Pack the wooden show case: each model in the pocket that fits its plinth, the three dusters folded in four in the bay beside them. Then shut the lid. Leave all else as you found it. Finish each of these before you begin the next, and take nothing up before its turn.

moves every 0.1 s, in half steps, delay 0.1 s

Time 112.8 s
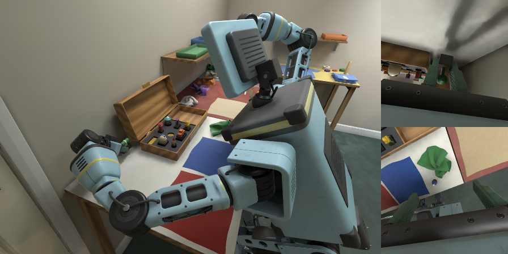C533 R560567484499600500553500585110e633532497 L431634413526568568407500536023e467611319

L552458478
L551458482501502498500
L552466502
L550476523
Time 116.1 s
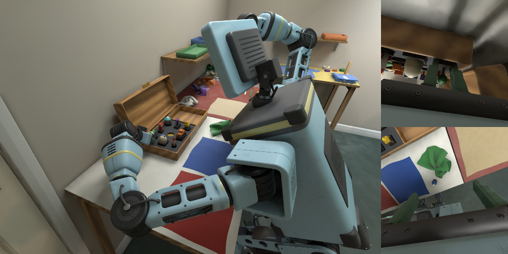C533 R560567484499600500553500585110e633532497 L456635431528568568408500538023e467613323

hold
hold
L500500500500500500510
hold
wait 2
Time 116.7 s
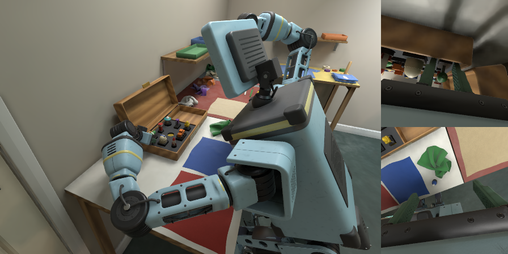C533 R560567484499600500553500585110e633532497 L456635431528568568408500538033e467613323

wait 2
L498496496
L495486489
L490472479
L487458469
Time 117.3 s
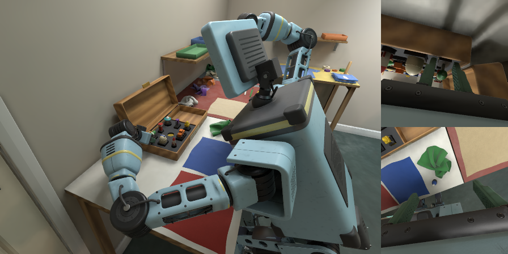C533 R560567484499600500553500585110e633532497 L455633429528568568408500538033e467612321

L485450462
L485448462
L487458469
L494478484
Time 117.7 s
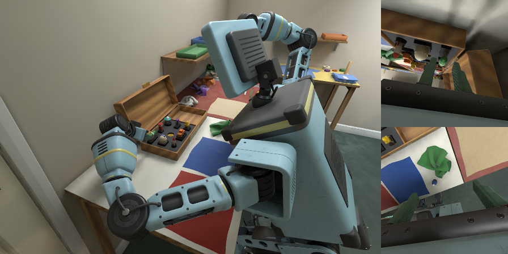C533 R560567484499600500553500585110e633532497 L452622421528568568407500538033e467608317

hold
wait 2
L500502500
R500502500e502496501 Le501494498
Re503490502 Le503490500
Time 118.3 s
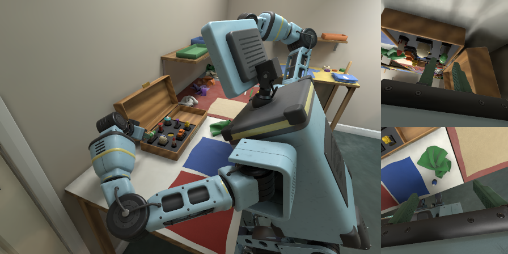C533 R560567484499600500553500585110e633532497 L452622421528568568408500538033e467607317

Re502486504 Le504488498
Re502484504 L499504502e504486498
Re502482504 Le506484499
Re504478505 Le507482497
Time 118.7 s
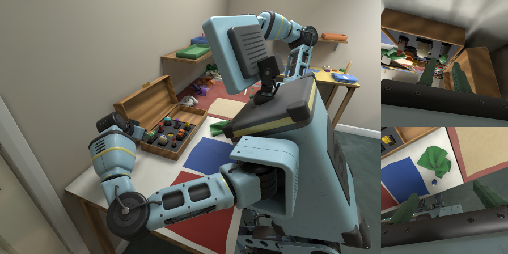C533 R560567484500600500553500585110e634528498 L452622421528568568408500538033e468604316

Re504474505 Le507480497
Re504472505 Le507480497
Re504472505 Le507478497
R500502500e504470505 Le507476497
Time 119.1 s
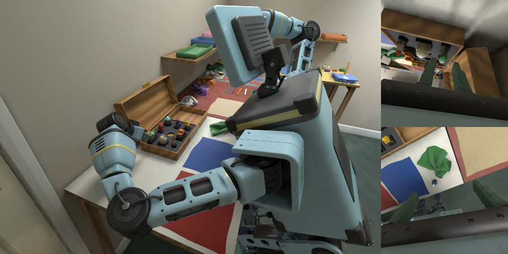C533 R560567484500600500553500585110e635522499 L452622421528568568408500538033e470600316

Re503468507 Le508476499
Re503466507 Le508474499
Re501466506 Le507474500
Re501468506 L500502500e507474500
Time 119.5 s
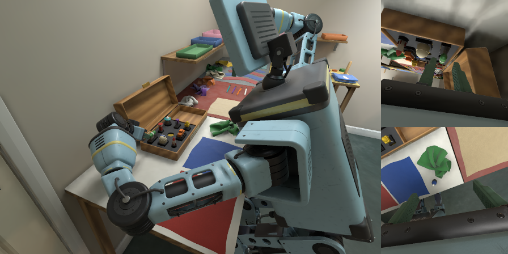C533 R560567484500600500553500585110e635515500 L452622421528568568408500538033e472594316

Re501468506 Le507476500
R502500501e499468504 Le507476500
Re499466504 Le508476503
Re497464505 Le508474503
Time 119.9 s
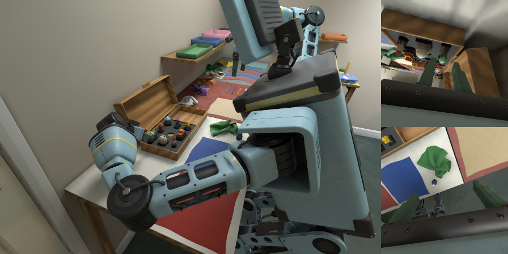C533 R560567484500600500553500585110e635508501 L452622421528568568408500538033e473589316

Re495462504 Le508472503
Re495462504 L500500500e509472504
Re493460503 Le509472504
R500498500e493464503 Le508474506
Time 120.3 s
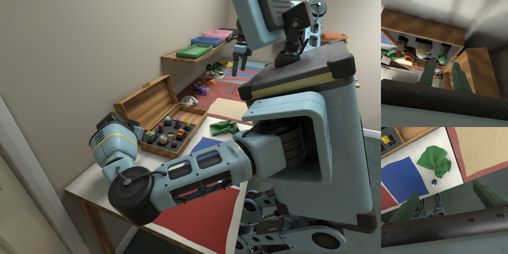C533 R560567484500600500553500585110e634500502 L452622421528568568408500538033e475583317

Re494472501 L500500500e507480505
Re497480500 L500498500e505484503
R500498500e497484500 Le503488502
Re500488500 L500496500
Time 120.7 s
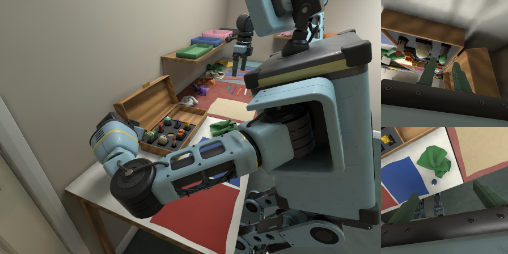C533 R560567484500600500553500585110e633495502 L451622421528568568408500538033e476579318

hold
R500498500
hold
hold
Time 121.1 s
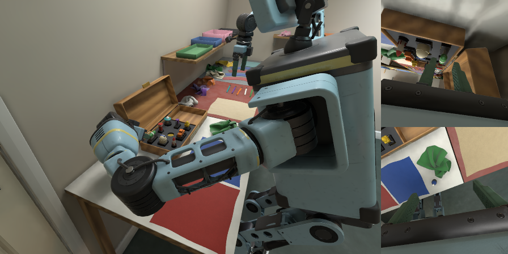C533 R560567484500600500553500585110e632494502 L452622421528568568408500538033e476579318

hold
hold
B495502504
B482505513
B467510523
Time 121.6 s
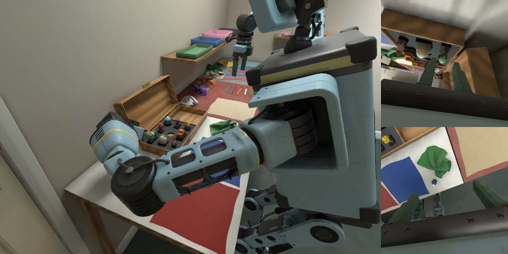C533 R559568483500600500552500585110e633494500 L452622419528568568407500537033e479579314

B454513532
B447515537
B447515538
B452514534
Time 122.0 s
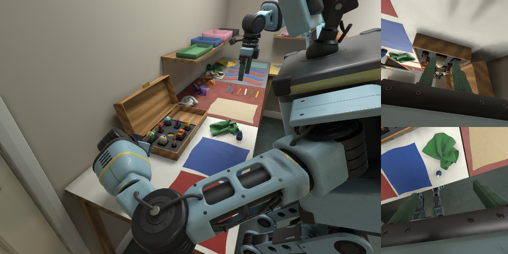C533 R565567463499600500544500590110e635494487 L464622388521568570404500528033e502579286

B462511527
B476507517
hold
hold
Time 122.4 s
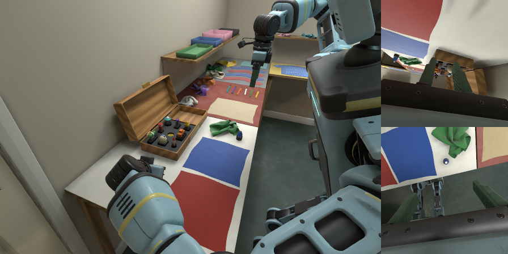C533 R570567449499600501537500593110e638494480 L474621367515568572402500521033e516579271

hold
hold
hold
hold
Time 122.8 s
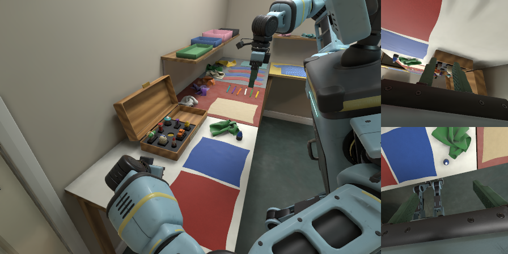C533 R569567450500600500537500593110e637494480 L473622369516568571402500522033e515579272

hold
hold
hold
hold
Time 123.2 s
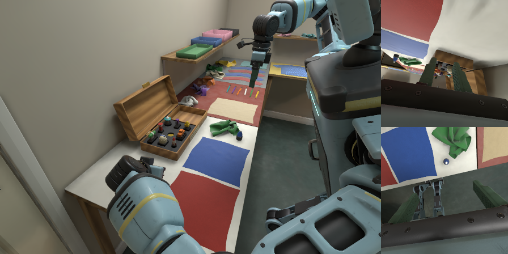C533 R569567450499600500537500593110e637494480 L473622369516568571402500522033e515579272

hold
R500500503
R503500510500504500500
R505500518500506503500
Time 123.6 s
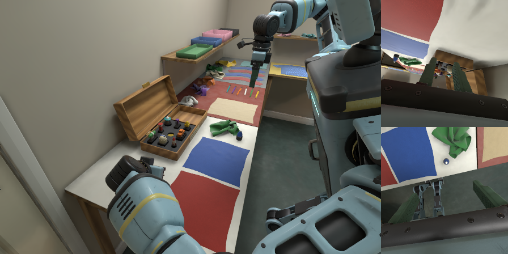C533 R569567450499600500538500593110e638494481 L473622369516568571402500522033e515579272

R508498527502508504500
R510498534502510504500e529512508
R514500539499514504500e536514508
R518504544499516504500e542520513
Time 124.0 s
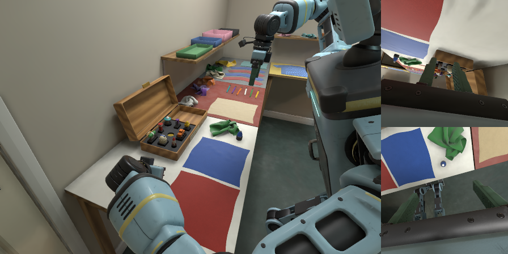C533 R571567457497600501544501590110e644497483 L473622369516568571402500522033e515579272

R522506549499516504500e546528515
R523510550499516504500e547534516
R526514550498518506500e549540517
R527518548498518506500
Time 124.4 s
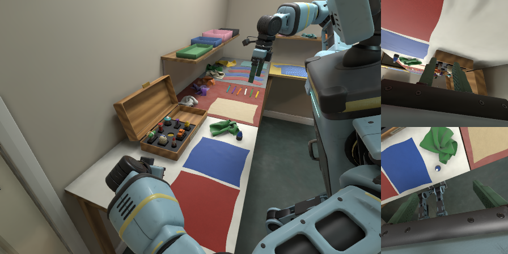C533 R575569467493600500555504584110e655505486 L473622369516568571402500522033e515579272

R528524547497518505500
R526532543495516504500
R524538536492514504500e537566521
R518544527492512504500e530572523
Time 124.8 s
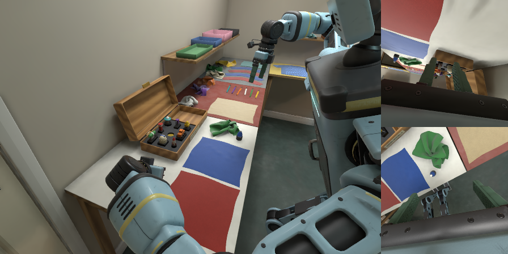C533 R581575477489599497564509576110e664518491 L473622369516568571402500522033e515579272

R513550519493510503500e520576524
R508554510492506501500e511576522
R499556502492504501500e500578522
R492556494493500500500e491578523
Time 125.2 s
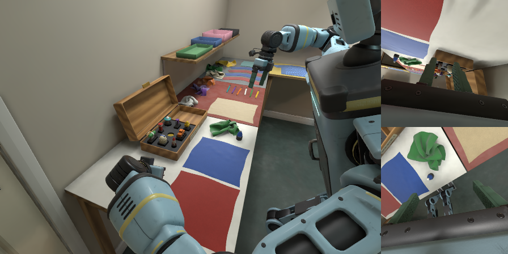C533 R583586480487599491569516571110e667534496 L473622369516568571402500522033e515579272

R486556485494496498500e481578523
R480552479496494499500e471572521
R476550471496490499500e462566520
R470544467498488499500e453562518
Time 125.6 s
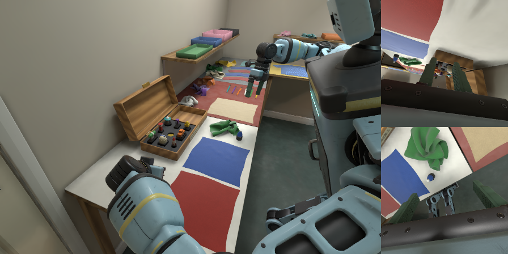C533 R580598476487598486566519573110e661550500 L473622369516568571402500522033e515579272

R469542464501486498500e447552517
R466534464504486501500e448542512
R465530463506484499500e439536511
R468526463507484497500e435526509
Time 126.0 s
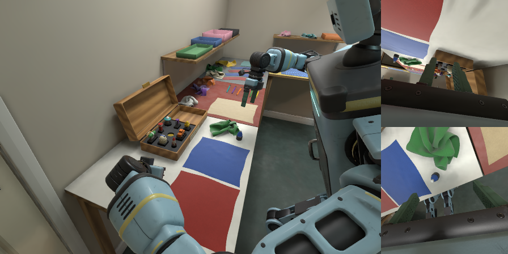C533 R573606468490599487558517579110e649560503 L473622369516568571402500522033e515579272

R470520467508484499500e439516506
R472516471510484500500e443512504
R475512473512484501500e447508502
R477512477512486501500e451502500
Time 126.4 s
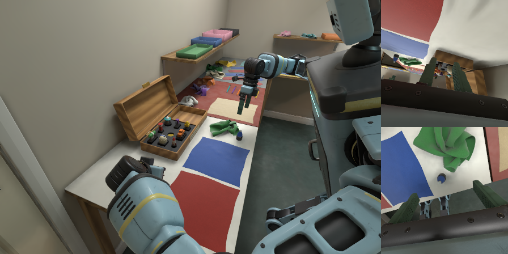C533 R566610461492599492549511587110e637563504 L473622369516568571402500522033e515579272

R479510481510488500500e458500500
R483506483510490500500e461496500
R488504486509490501500e468498497
R490502490507492500500e476496500
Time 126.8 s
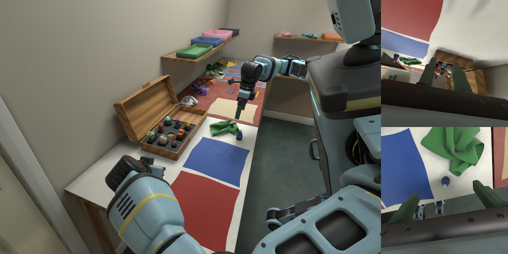C533 R562612457492600500541503591110e628562504 L473622369516568571402500522033e515579272

R493502493506494499500e483496500
R495502497e488496499
R497500498502498501500
hold
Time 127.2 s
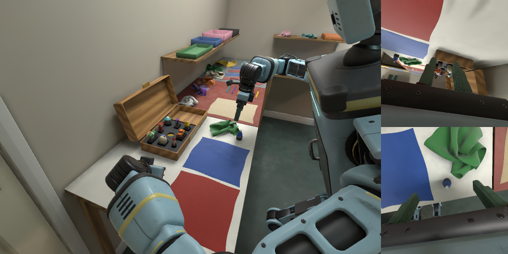C533 R561612456492600503537500593110e625561503 L473622369516568571402500522033e515579272

hold
hold
hold
R506514499500502500490
R512530496500502503469
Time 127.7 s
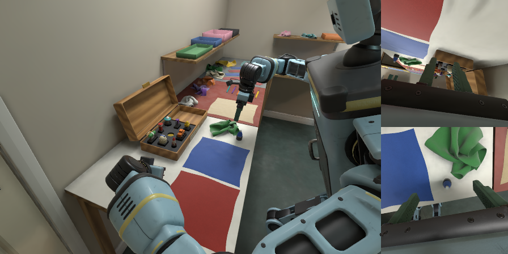C533 R561612456492600503537500593110e626562503 L473622369516568571402500522033e515579272

R521548495502500504500
R525560493502500504469
R525558493502500504500
R521550495502500504490
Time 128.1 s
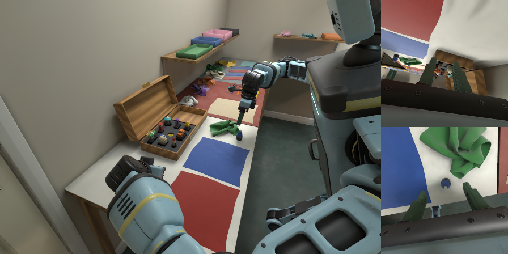C533 R565623455490599505537500593064e630566503 L473622369516568571402500522033e515579272

R516538494
R512528496500500503500
R506514499
hold
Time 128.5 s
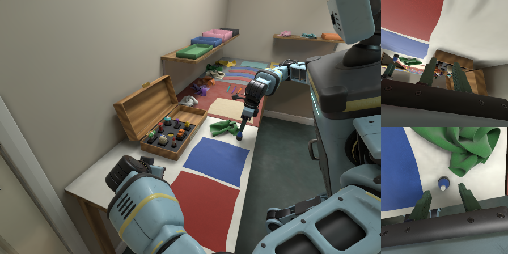C533 R568631454487599505537500593056e632568503 L473622369516568571402500522033e515579272

hold
R498506499500506500490
R497512500500512500500
R497522500498520499500
